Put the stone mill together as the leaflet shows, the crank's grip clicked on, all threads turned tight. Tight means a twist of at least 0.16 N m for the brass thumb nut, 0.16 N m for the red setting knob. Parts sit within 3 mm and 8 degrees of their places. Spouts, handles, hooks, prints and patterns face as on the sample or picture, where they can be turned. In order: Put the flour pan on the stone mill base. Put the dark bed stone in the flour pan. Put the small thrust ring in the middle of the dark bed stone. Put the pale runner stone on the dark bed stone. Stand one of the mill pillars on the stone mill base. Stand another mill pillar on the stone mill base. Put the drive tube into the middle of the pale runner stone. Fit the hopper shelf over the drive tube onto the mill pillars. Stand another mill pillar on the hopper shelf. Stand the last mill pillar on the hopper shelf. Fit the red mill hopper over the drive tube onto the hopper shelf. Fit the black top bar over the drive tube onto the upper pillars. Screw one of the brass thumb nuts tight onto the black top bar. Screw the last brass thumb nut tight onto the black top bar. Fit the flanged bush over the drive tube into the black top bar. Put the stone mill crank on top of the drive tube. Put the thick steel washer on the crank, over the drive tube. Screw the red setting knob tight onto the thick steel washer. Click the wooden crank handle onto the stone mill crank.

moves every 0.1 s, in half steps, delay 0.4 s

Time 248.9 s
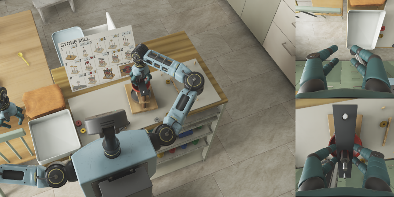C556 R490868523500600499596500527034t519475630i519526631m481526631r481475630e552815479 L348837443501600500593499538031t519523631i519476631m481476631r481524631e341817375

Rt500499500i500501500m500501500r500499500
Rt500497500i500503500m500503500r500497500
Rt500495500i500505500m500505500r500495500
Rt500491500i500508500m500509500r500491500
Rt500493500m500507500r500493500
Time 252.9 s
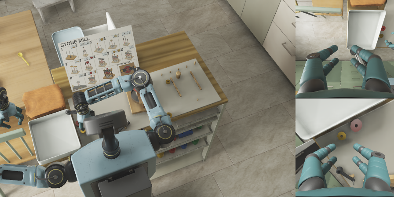C556 R420893469501600500501500600041t519471631i519528631m481528631r481471631e492820485 L348838443501600500592499538031t519523631i519476631m481476631r481524631e341817375

hold
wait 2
R504500501
hold
hold
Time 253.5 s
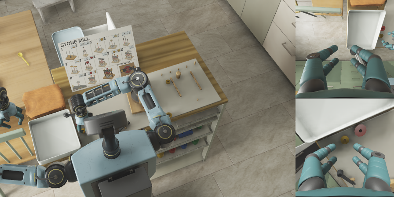C556 R418894468501600500499500600041t519471631i519528631m481528631r481471631e491821484 L348837443501600500592499538031t519523631i519476631m481476631r481524631e341817375

hold
R502504499
R502510499
R502524499
R502534499501500502500
R501542498
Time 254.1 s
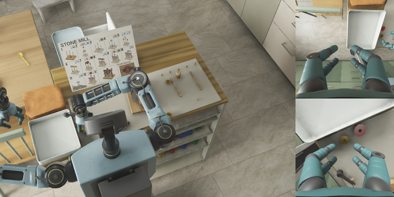C556 R419894468501600500499500600041t519471631i519528631m481528631r481471631e491821484 L348837443501600500593499538031t519523631i519476631m481476631r481524631e341817375

R501544498
R502538499
R502528499
R502518499
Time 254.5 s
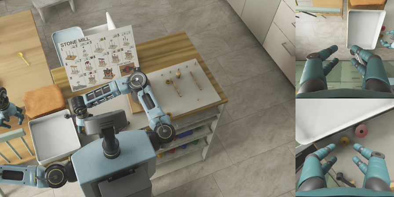C556 R418898468500600500499500600041t519471631i519528631m481528631r481471631e491823485 L348837443501600500593499538031t519523631i519476631m481476631r481524631e341817375

R502510501
hold
hold
hold
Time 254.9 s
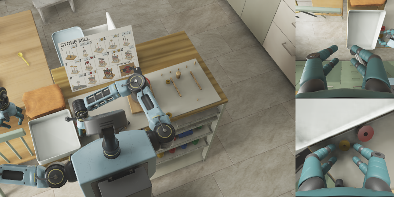C556 R418905468500600500499500600041t519471631i519528631m481528631r481471631e490827484 L348837443501600500593499538031t519523631i519476631m481476631r481524631e341817375

Rt500512500i500488500m500488500r500512500
hold
Rt500512500i500488500m500488500r500512500
Rt500503499i500495499m500496499r500504499
Rt500506497i500489496m500493497r500507497
